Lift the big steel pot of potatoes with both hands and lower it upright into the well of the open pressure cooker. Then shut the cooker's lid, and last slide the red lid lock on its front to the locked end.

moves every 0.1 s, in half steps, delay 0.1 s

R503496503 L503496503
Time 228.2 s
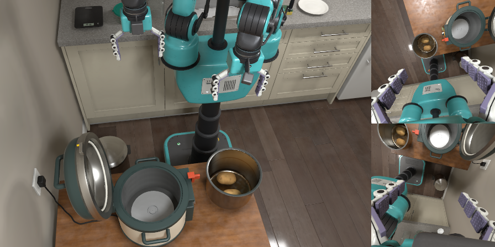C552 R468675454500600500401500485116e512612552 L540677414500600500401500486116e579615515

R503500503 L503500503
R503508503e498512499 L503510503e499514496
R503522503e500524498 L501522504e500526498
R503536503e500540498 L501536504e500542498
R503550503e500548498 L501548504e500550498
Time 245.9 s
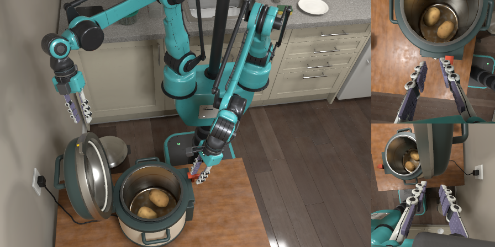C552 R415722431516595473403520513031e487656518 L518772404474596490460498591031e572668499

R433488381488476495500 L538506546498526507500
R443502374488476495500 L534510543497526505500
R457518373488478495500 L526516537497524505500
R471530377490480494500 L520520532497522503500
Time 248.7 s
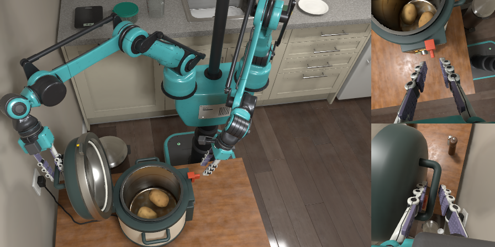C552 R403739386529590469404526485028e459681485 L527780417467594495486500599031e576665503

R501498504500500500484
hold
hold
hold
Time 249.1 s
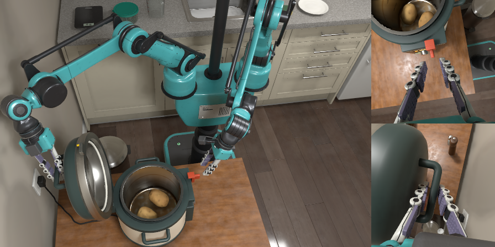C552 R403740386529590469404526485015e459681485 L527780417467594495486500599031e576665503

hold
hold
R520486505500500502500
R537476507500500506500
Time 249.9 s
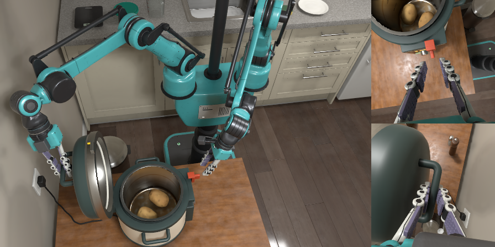C552 R411736387525592469403521486015e466674489 L526780417467594495486500599031e576665503

R632468522502498518500 L500498502
R635480521501498520500
R636492523503498520500
R636504523503498520500
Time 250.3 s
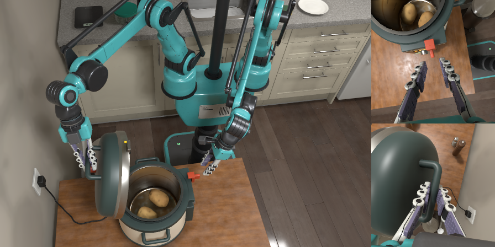C552 R431731390514594470402510486015e482662499 L527780417467594495486500599031e576666503

R633516522503498520500
R632528522501498518500
R627540521501498518500
R623550520501498518500
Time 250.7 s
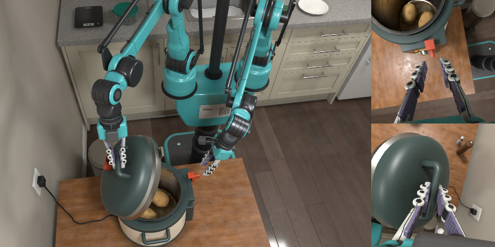C552 R453734394502596471401498486015e494657510 L527780417467594495486500599031e576666502

R614560519502498518500
R603566517502500518500
R591568516502500516500
R578568513501500514507
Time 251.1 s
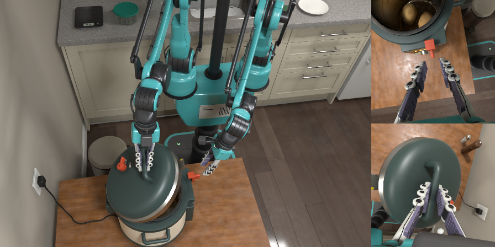C552 R472744397491595471402487486015e499655516 L527780417467594495486500599031e576666502

R567566512501498512506
R558564510501498512500
R546556509501498510500
R537546507502500508500
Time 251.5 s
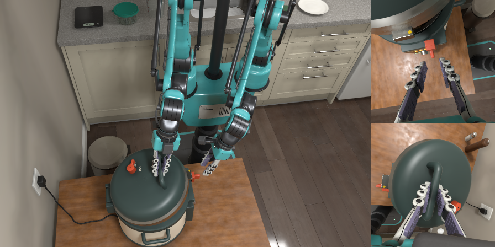C552 R484756398483594472403478486015e501656513 L527780417467594495486500599031e576666502

R528536505501500506500
R522530505501500506500 L500498502
R517522504 L496512501
R513514503 L492526500
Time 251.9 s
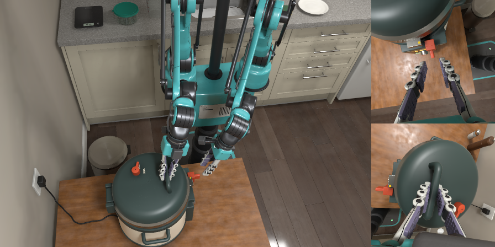C552 R489765399478594472405473486015e503657509 L526780416467594495486500599031e576666502

R509508504500498500500 L487538499
R509506504 L486542501
R507504502500498502500 L486540501
R507506502 L486538501
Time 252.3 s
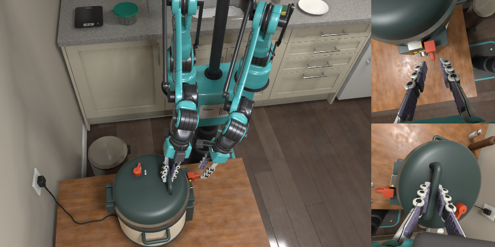C552 R490768399477593472405472486015e503657507 L524786416467594495486500599031e574668499

R505504503 L487536499
R503506503 L490532501
L494522500500498500500
hold
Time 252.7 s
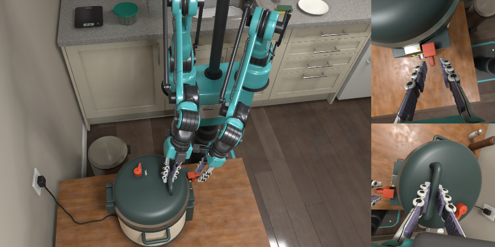C552 R491769399476593472405471486015e503657506 L522792416467594495486500599031e572671495

hold
R503504503502500500490 L502498501500500500469
hold
hold
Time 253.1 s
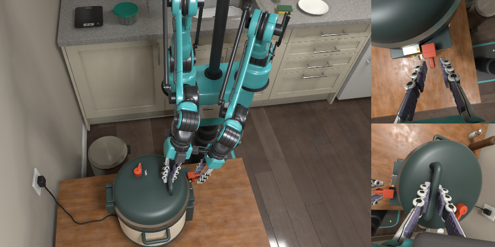C552 R491769399476593472405471486015e503657506 L521794416467594495485500599031e571672494

hold
hold
hold
hold
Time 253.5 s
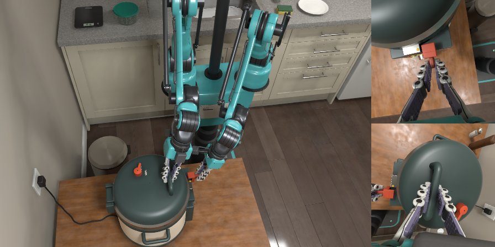C552 R491769399476593473405471486014e503658506 L521794416467594495485500599009e571672494

hold
R505504503 L504496493
L506496482
R505506503 L507496469
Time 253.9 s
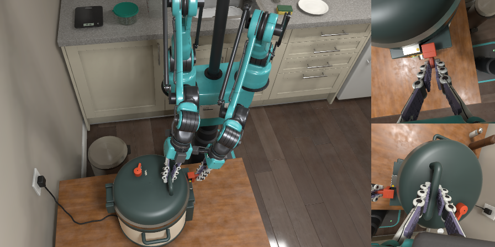C552 R491769399476593473405471486014e503658506 L521794416467594495485500599009e571672494

L508496459
L509496454
L510496456
L507496461
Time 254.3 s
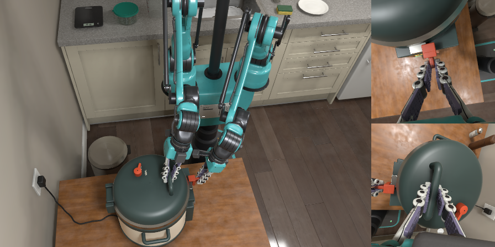C552 R491769399476593473405471487014e503658506 L522794411467594496486499599009e571674491

L506496467
L506496474
L506496476
L506496476
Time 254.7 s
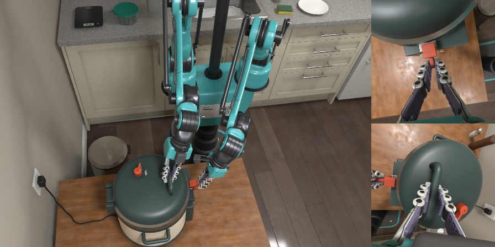C552 R491769399476593473405471487014e503658506 L523794406467594496486499599009e571676488

L506496476
R505504503
hold
hold
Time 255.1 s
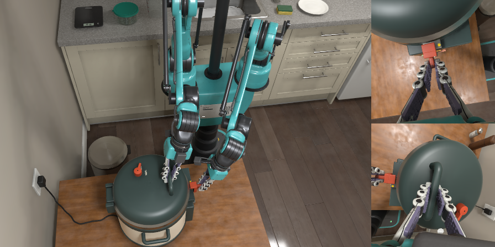C552 R491769399476593472405471487014e503658505 L523794404467595497486499599009e571678487

hold
R503498503500498500517 L501496496498498500523
R503492503 L502494501500500500500
R508476508 L507476502
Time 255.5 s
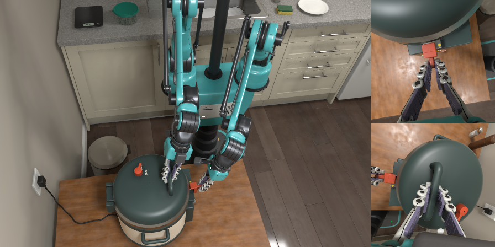C552 R491769399476593473405472487014e503658505 L523794404468595497487499599009e571678487

R512456514 L516454504
R516432523 L525426508
R522414530 L533406510
R524404531 L537396507
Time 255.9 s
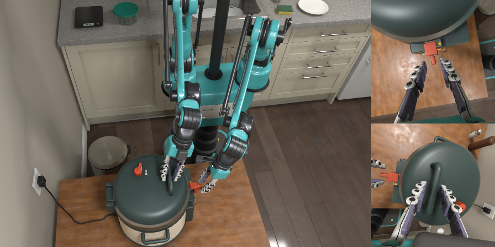C552 R492764400476593473405472486032e504656510 L525789404468595497487499599032e573675490

R526404529 L536394505
R523414525 L534406504
R520430522 L528422505
R512454515 L517450504
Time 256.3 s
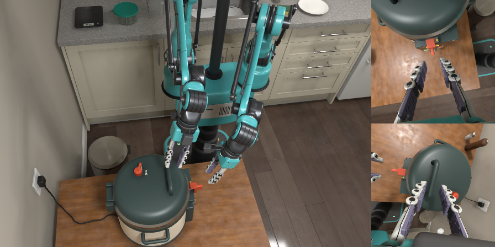C552 R496749405476593473405472486032e503654522 L531772405468595497487499599032e578668498

R506476509
L502490501
hold
hold
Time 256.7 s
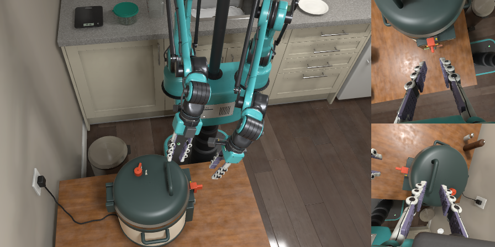C552 R498744407476593473405472486032e503654525 L533766405468595497487499599032e579666501

hold
hold
hold
hold
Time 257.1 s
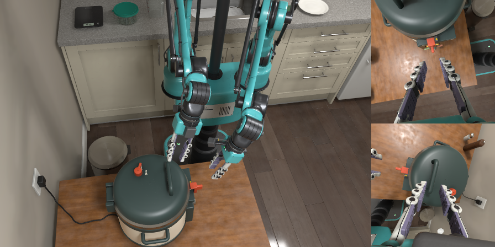C552 R498744407476593473405472486032e503654526 L533766405468595497487499599032e579666501

hold
hold
hold
hold
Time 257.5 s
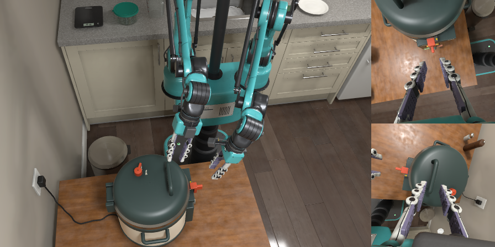C552 R498744407476593473405472486032e503654526 L533766405468595497487499599032e579666501

hold
hold
hold
hold
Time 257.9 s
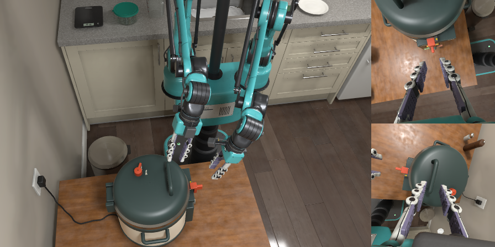C552 R498744407476593473405472486032e503654526 L533766405468595497487499599032e579666501

hold
hold
hold
hold
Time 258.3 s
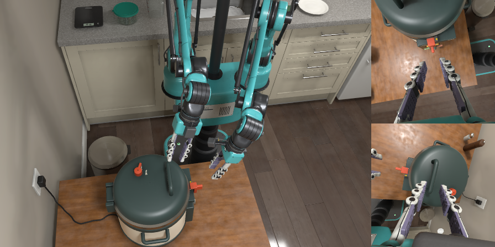C552 R498744407476593473405472486032e503654526 L533766405468595497487499599032e579666501

done
